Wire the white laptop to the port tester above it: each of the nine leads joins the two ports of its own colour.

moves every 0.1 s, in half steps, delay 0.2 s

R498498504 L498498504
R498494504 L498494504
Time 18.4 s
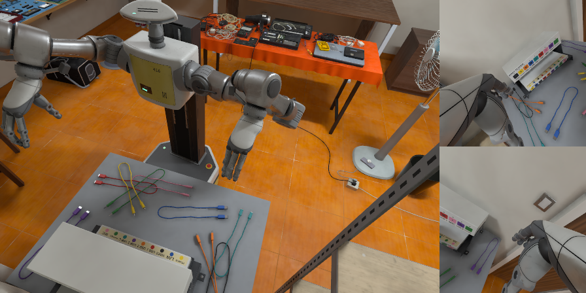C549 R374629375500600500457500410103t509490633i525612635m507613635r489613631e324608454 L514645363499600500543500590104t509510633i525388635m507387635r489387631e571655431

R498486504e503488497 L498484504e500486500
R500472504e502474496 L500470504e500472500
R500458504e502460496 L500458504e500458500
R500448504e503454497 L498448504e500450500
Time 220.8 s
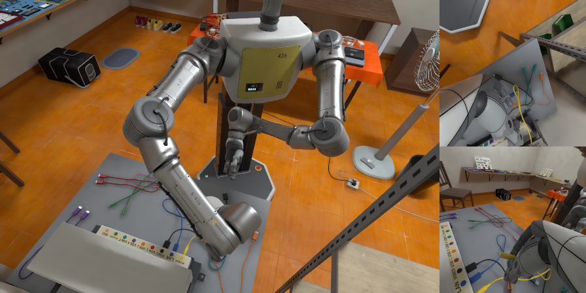C549 R485687330462591484468503595000t518541622i519561624m507548568r489546560e458603359 L516688378479500402500400500017t516472622i517426624m507453580r489457571e590636383

R458492461500424500500t501515494e479464512
R460494458500428500500t501515494e475464515
R460498453500432500500t501515494
R467502452500448500500t501515494
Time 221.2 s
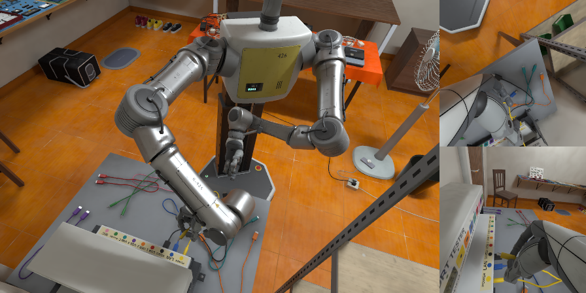C549 R477686321476591468424503565000t518541622i519561624m507548568r489546560e454596361 L516688378479500402500400500017t516472622i517426624m507453580r489457571e590636383

R474506455499470502500t501515494
R486506467t501515494
R496502485t501515494
Rt500515494
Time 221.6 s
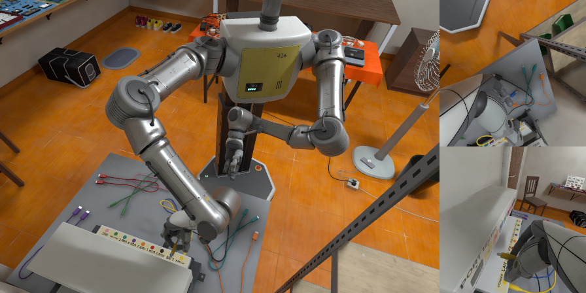C549 R471687311487592463408503539000t518541622i519561624m507548568r489546560e450592364 L516688378479500402500400500017t516472622i517426624m507453580r489457571e590636383

Rt500515494
Rt500515494
Rt500515494
Rt500515494
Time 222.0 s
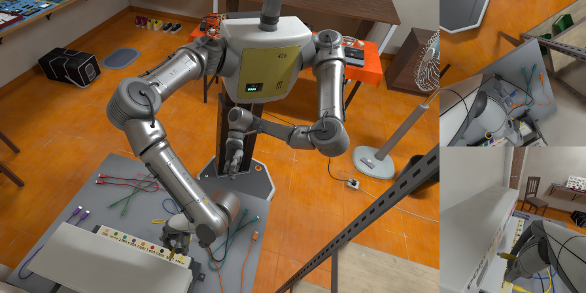C549 R471687310486592462408503539000t518541622i519561624m507548568r489546560e450593363 L516688378479500402500400500017t516472622i517426624m507453580r489457571e590636383

Rt500515494
Rt500515494 L501500503
Rt500515494
Rt500515494
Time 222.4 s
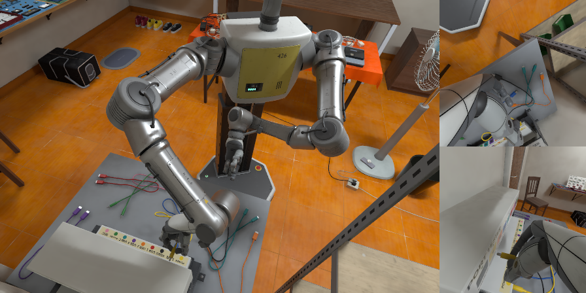C549 R471687309486592462408503539000t518541622i519561624m507548568r489546560e450593364 L516688378479500402500400500017t516472622i517426624m507453580r489457571e590636383

Rt500515494
Rt500515494
Rt500515494i503485491
Rt500515494
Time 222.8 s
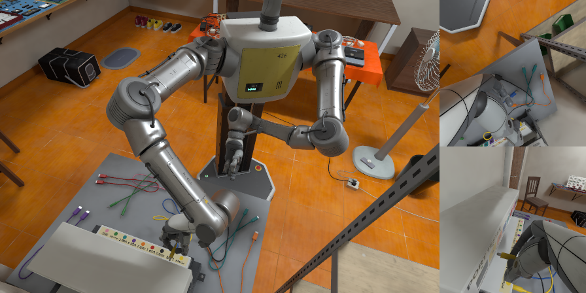C549 R471687310486592462408503539000t518541622i519561624m507548568r489546560e450593364 L516689378479500402500400500017t516472622i517426624m507453580r489457571e590636383

Rt500515494
Rt500515494i503485492
R500498500t500515494
R495502496498504499500t500515494
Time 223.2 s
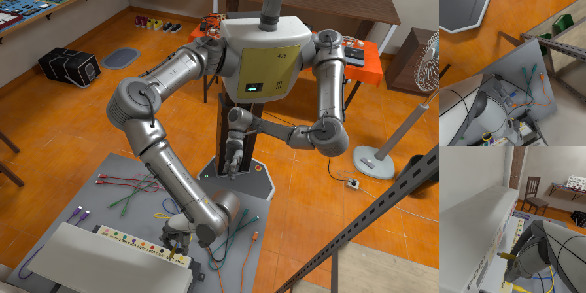C549 R471687310486592462408503539000t518541622i519561623m507548568r489546560e450593364 L516689378479500402500400500017t516472622i517426624m507453580r489457571e590636383

R495502491t500515494
R495500491t500515494
R498498495t500515494
R499498497t500515494
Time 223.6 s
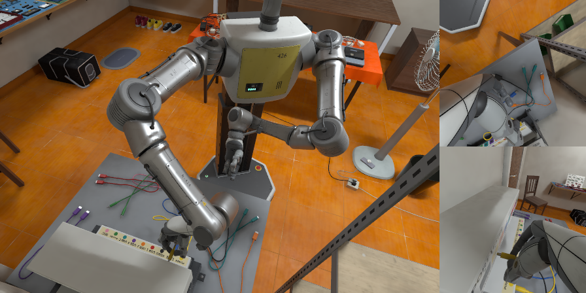C549 R470688308486591462409503541000t518541622i519561623m507548568r489546560e450594363 L516689378479500402500400500017t516472622i517426624m507453580r489457571e590636383

Rt500515494
R499498497t500515494
Rt500515494
Rt500515494
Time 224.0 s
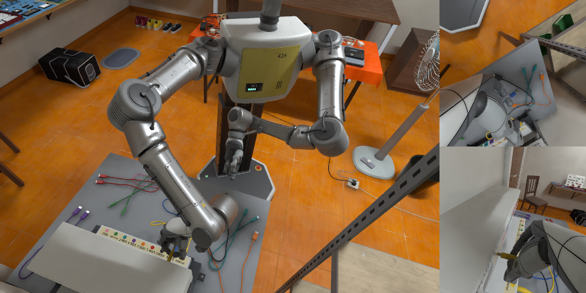C549 R469688307486591462409503541000t518541622i519561623m507548568r489546560e450594363 L516688378479500402500400500017t516472622i517426624m507453580r489457571e590636383

Rt500515495
Rt500515495
Rt500515494
Rt502524489i505477486
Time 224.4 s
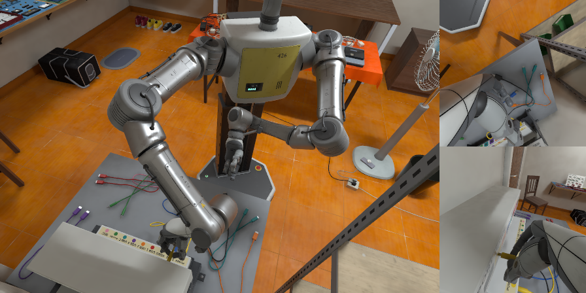C549 R469688307486591462409503541000t518541622i519561623m507548568r489546560e451594363 L516688378479500402500400500017t516472622i517426624m507453580r489457571e590636383

R503498499t502529485i506473481
Rt502529484i506473480
Rt502529485i506472480
R501496498t502528486
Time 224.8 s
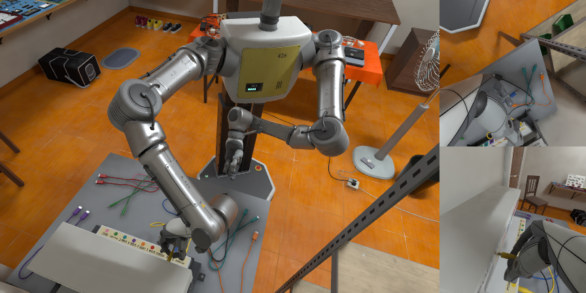C549 R469688307486591462409503541000t518542621i519561623m507548568r489546560e451594363 L516688378479500402500400500017t516472622i517426624m507453580r489457571e590636383

R501496494t502528487
R501496489t502528486
R500496487t502528486
R498496486t502528486
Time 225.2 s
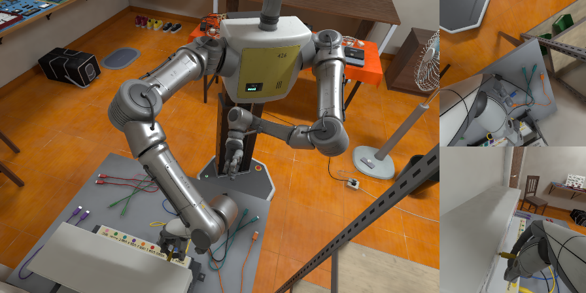C549 R469688306486591462409503541000t518542621i519561623m507548568r489546560e451594363 L516688378479500402500400500017t516472622i517426624m507453580r489457571e590636383

R497498483498500499500t502528486
R497498483t502528486
Rt503528486i506472481
R499494493t503528486
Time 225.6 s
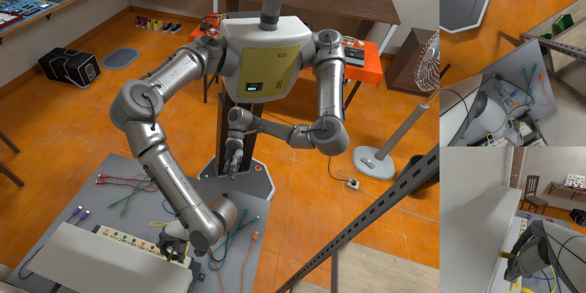C549 R469688305486591462409504541000t518542621i519561623m507548568r489546560e451595363 L516688378479500402500400500017t516472622i517426624m507453580r489457571e590636383

R501494498t503528486
R503496499t503528486
Rt503528486
Rt503528486
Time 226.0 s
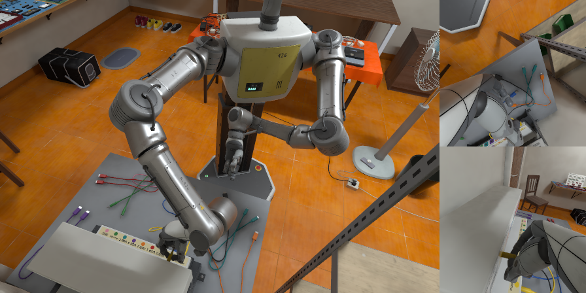C549 R469688305486591461409504541000t518542621i519561623m507548568r489546560e451595363 L516688378479500402500400500017t516472622i517426624m507453580r489457571e590636383

Rt503528486
Rt503528486
Rt503528485 L503498499
Rt503528485 L511494490504494502500
Rt503528486 L523488473509486504500e524478491
Rt503528486 L539482454514478508500e539464487
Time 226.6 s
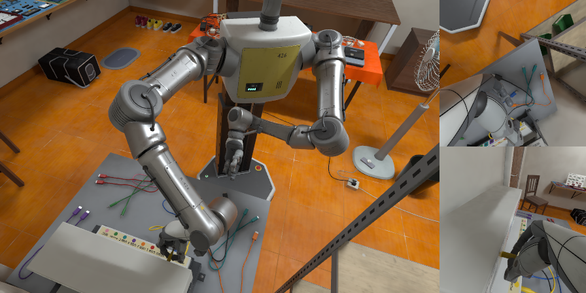C549 R469688305486591461409504541000t518543621i519561623m507548568r489546560e451595363 L516688378479500402500400500017t516472622i517426624m507453580r489457571e590636383

Rt503528486 L554472439517470512500e556450484
Rt503528485 L568458428521462516500e576440484
Rt503528485 L579442424525454522500e587426487
Rt503528486 L587426425526450530500e597416494
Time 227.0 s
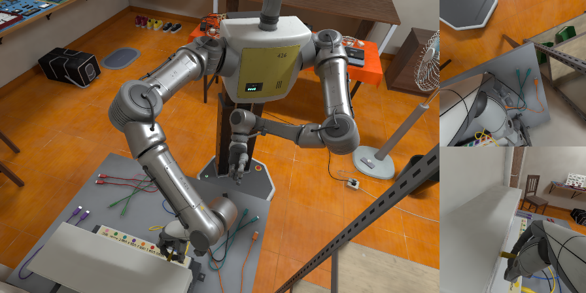C549 R469688305486591461409504541000t518543621i519561623m507548568r489546560e451595363 L524685369493508401506401492017t516472622i517426624m507453580r489457571e598630380

Rt503528486 L592406434527446537500e607404503
Rt503528486e505504498 L593386446528444544500e614394515
Rt503528486 L588366461526444549500e616388531
Rt503528486 L582350480524444553500e618390545
